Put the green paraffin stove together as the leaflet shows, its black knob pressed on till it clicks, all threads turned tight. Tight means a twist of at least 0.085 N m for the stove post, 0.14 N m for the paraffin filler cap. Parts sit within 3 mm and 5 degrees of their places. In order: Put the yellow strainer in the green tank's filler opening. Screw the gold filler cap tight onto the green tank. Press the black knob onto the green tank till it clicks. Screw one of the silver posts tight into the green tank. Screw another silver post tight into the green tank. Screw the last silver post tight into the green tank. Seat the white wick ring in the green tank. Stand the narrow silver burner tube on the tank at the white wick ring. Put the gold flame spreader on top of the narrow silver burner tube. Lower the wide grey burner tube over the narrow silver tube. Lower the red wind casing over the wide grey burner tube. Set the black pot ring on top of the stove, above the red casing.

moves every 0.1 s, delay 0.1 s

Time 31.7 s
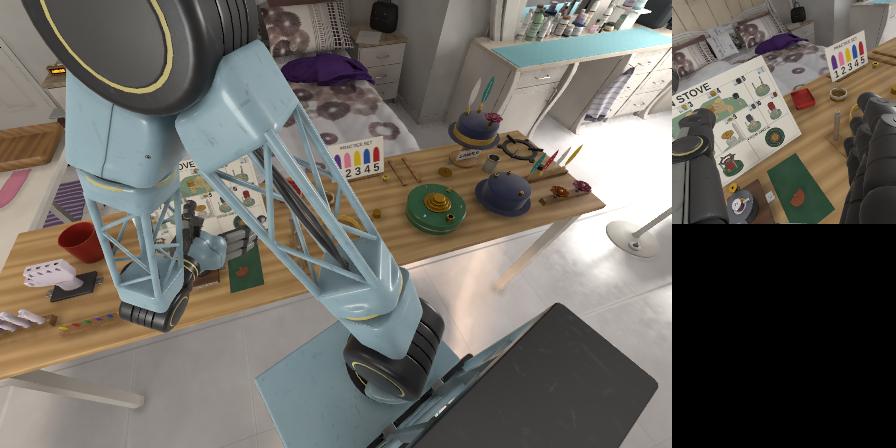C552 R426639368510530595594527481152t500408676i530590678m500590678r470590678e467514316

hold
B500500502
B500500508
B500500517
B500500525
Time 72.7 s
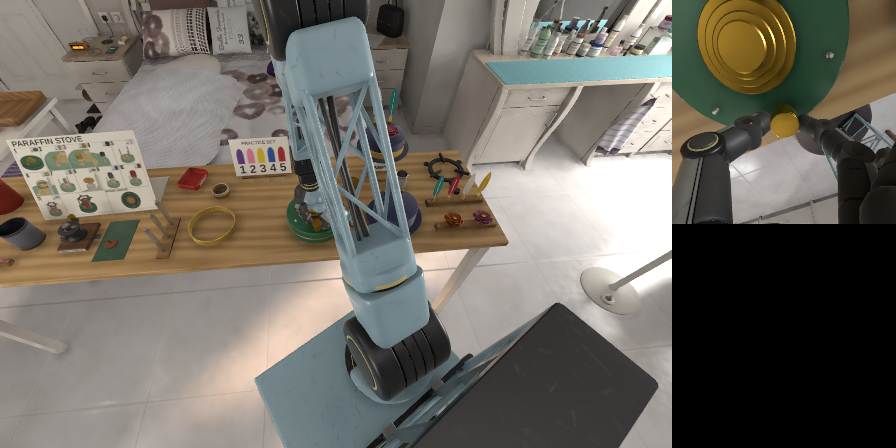C552 R481689405504600498583496444025t500475675i530622659m500524677r470622659e487519351

R501501501500540500500
R502501501499517500500
R501501501
hold
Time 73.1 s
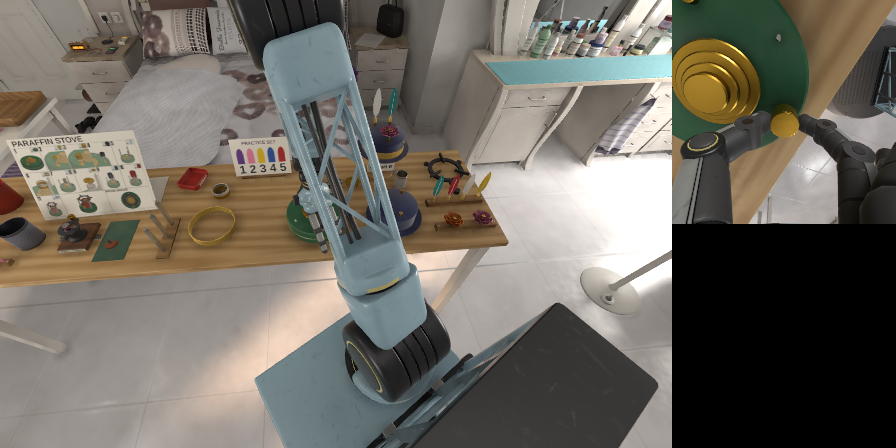C552 R481689405502600496548495413025t500475675i530622659m500524677r470622659e484520350

Rt500516494i500499501m500475490r500499501
Rt500507498i500500501m500489497r500500501
R501500500500500500500t500499500i500501500m500499500r500501500
Ri500500499m500501500r500500499
R501500500t500499500i500500499r500501499
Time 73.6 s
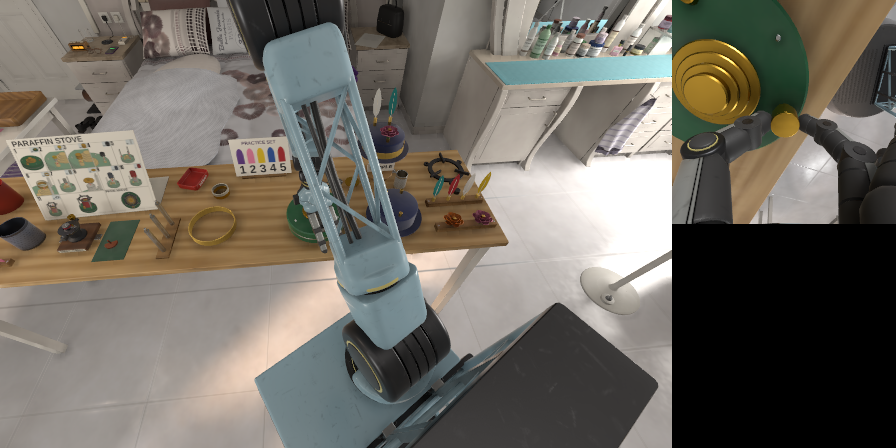C552 R481689405502600496548495412028t500474676i530622659m500525678r470622659e484520350

Rt500499500i500500499r500500499
R500499500500498500500t500498500m500501500
R500499499500480500500t500493500m500505500
R499500499500457500500t500491500i500502499m500508500r500502499
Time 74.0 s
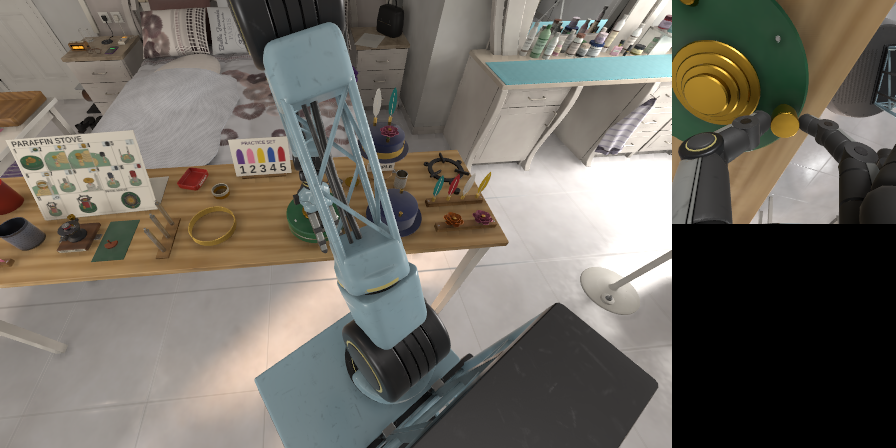C552 R481689406502600496551495414031t500472676i530622658m500527678r470622659e485520350

R499500499500443500500t500493500i500501500m500506500
R499500499500440500500i500501500m500503500r500502499e521495504
R499499499500440500500t500499500i500501500
R500500499500440500500
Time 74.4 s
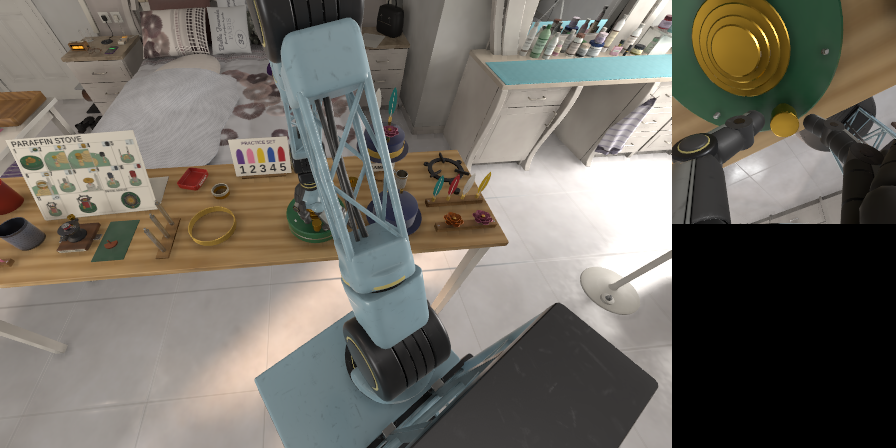C552 R481689405505600499597495478045t500465676i530624658m500533678r470624657e493518352

R500500499500440500500
R500500499500440501500
R501499499500441501500i500501499e530498507
R501500499500443500500
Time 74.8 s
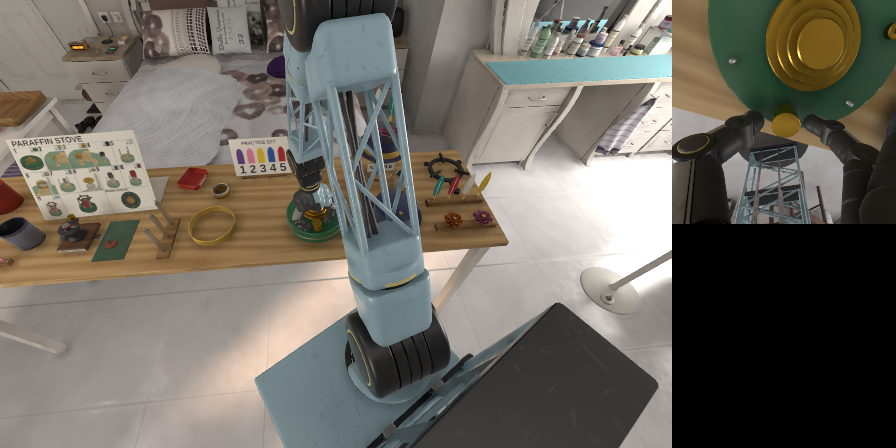C552 R481689405504600503579495561045t500465676i530623658m500533678r470625657e503517354

R501500499500444500500
R500500499500445500500
R501500499500447501500e534502510
R501500500500448501500
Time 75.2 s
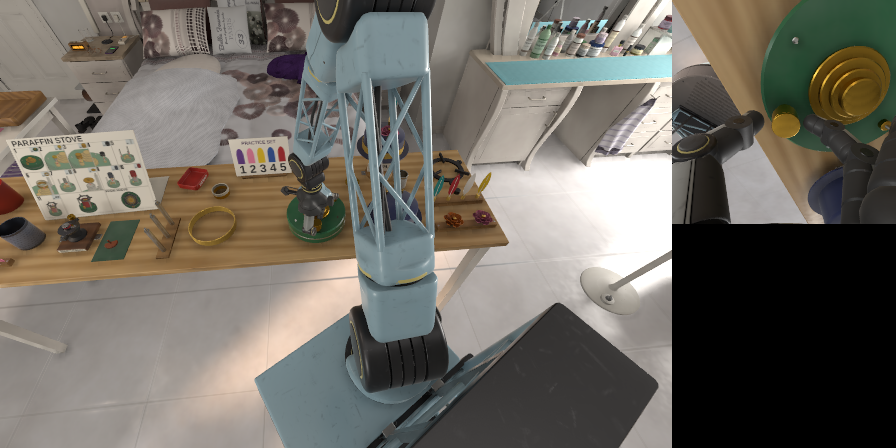C552 R481689405501600505510495599045t500465676i530623658m500533678r470625657e514518358

R502500500500448500500
R501500500500448500500
R501500500499449500500
R501500501499449500500e539512513
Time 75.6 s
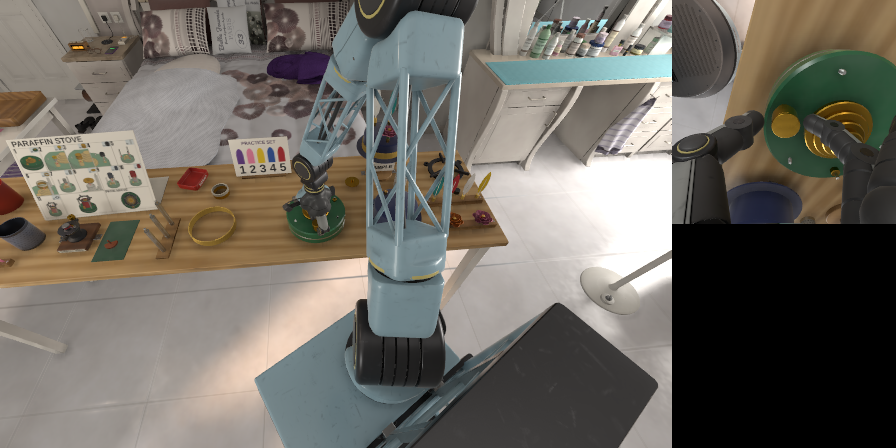C552 R481689405497600504439495579045t500465676i530623658m500533678r470625657e527520362

R501500501500450501500
R501500501500450501500
R500500501500451500500
R500501501500451500500
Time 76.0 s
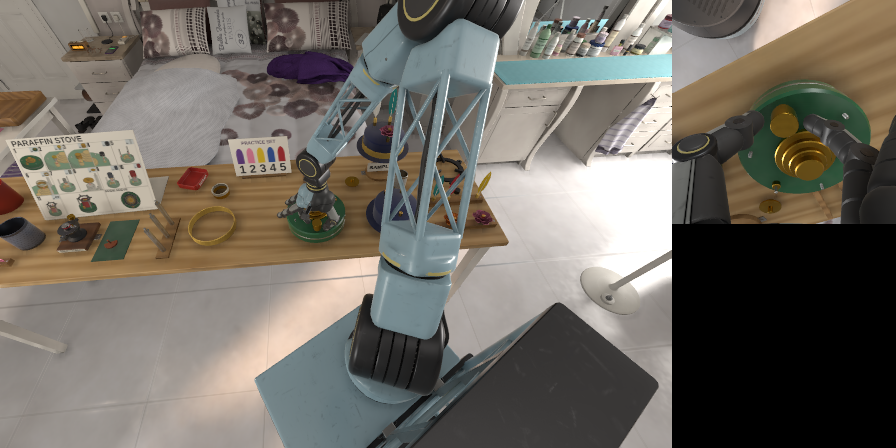C552 R481688405495600501402495518045t500465676i530623658m500533678r470625657e542526367

R499501500500451500500e533519515
R500500500500452500500
R500500501500452500500
R499501501500452500500
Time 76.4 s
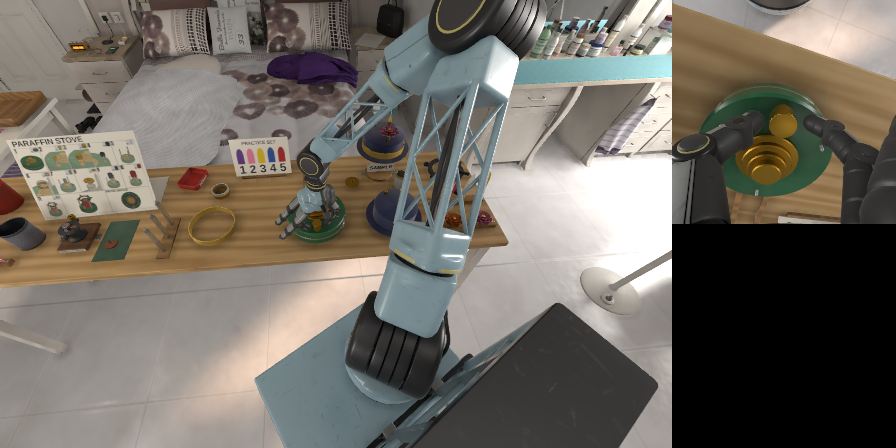C552 R481689405496600498414496449045t500465676i530623658m500533678r470625657e554534373

R499500500500452500500e524523512
R499500500500453500500
R500500501500453500500
R499500500500452500500
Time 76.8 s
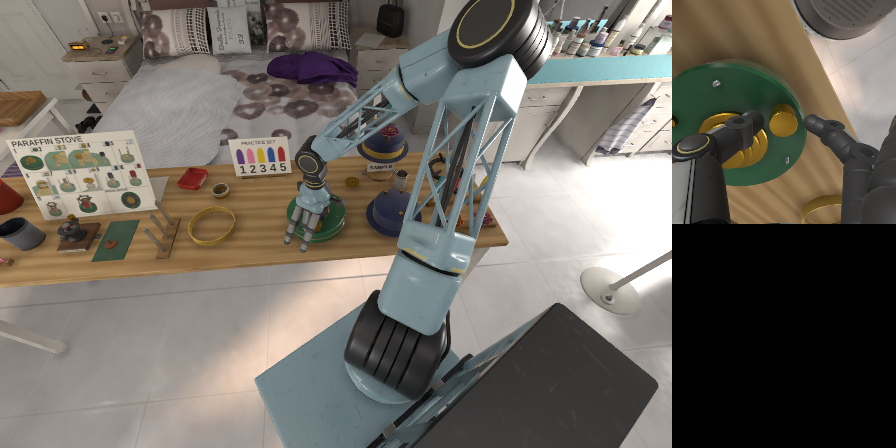C552 R481689405498600496466495406045t500465676i530623658m500533678r470625657e563542378

R499500500500452500500e516521511
R499500500500453500500
R499501500500453500500
R498501499500452500500e511518508
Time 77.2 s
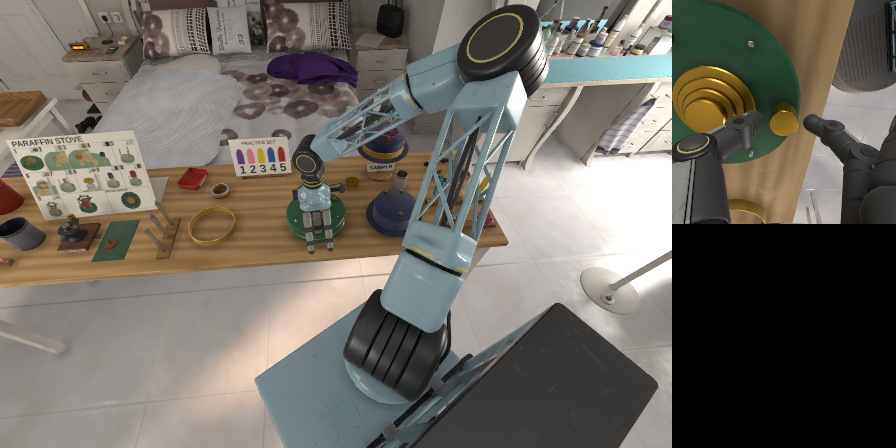C552 R481689406502600496534495406045t500465676i530623658m500533678r470625657e569551382

R499500499500464500500
R500500500500483500500
hold
hold
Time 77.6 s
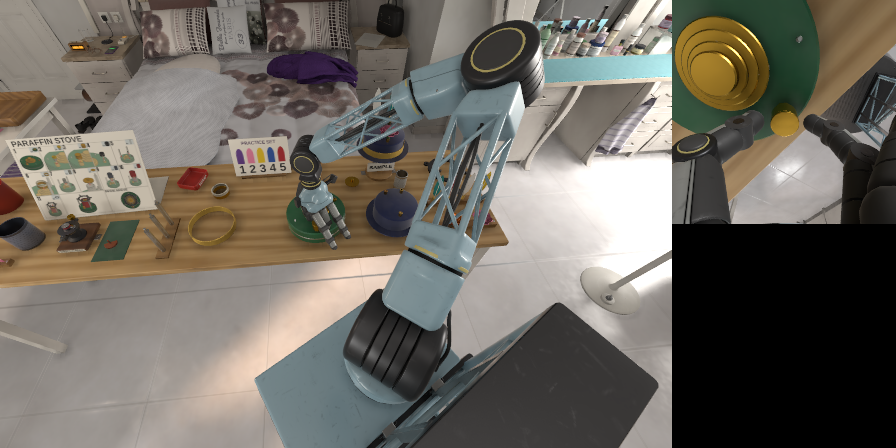C552 R481689406503600496570495428045t500465676i530623658m500533678r470625657e571554383

hold
R501500499t500504500m500496500
R502500498t500505500m500495500
Rm500495500
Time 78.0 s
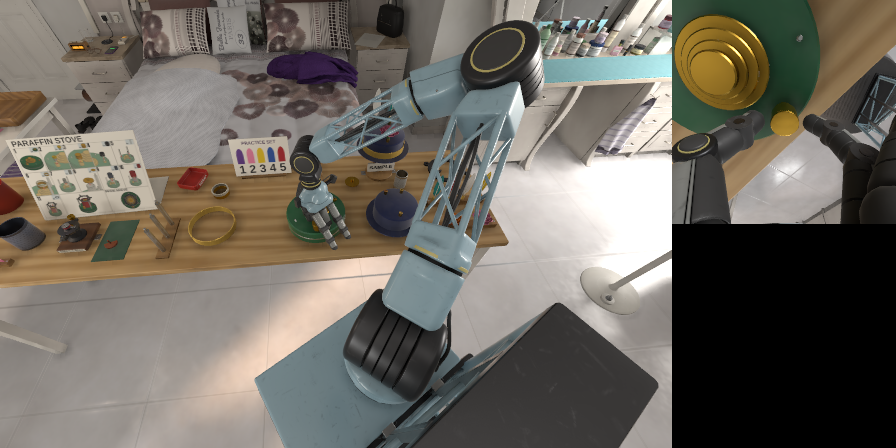C552 R481689405503600496569495428040t500467676i530623658m500531678r470625657e571554383

Rt500505500m500495500
Rt500505500m500495500
Rm500495500
Rt500499500m500495500
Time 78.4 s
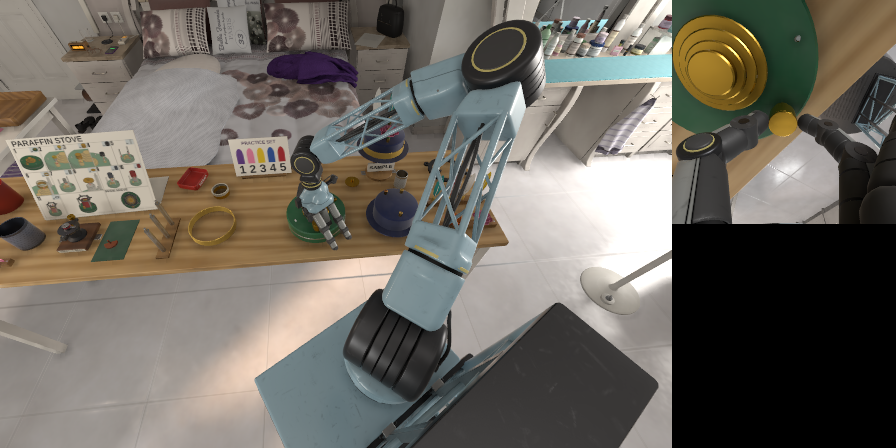C552 R481689405503600496569495428031t500471676i530623658m500525678r470625657e571554383

Rm500499500
Rt500507498i500499500m500490497r500497502
Rt500516495i500496503m500480492r500493506
Rt500519494i500504497m500475490r500498502
Ri500504496
